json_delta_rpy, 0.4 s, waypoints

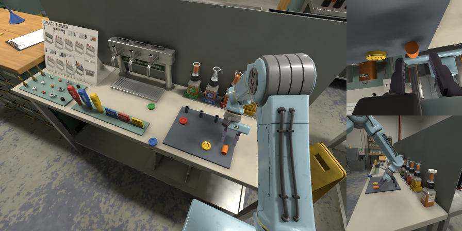R 438 171 871, -65 -1 -76, 1 -100 0, 37. Base. Camera 10 216 1472, 59 26 -77, 41 -91 0

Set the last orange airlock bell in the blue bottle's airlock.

{"arm": {"position": {"x": -8.6, "y": -2.7, "z": -21.8}}}
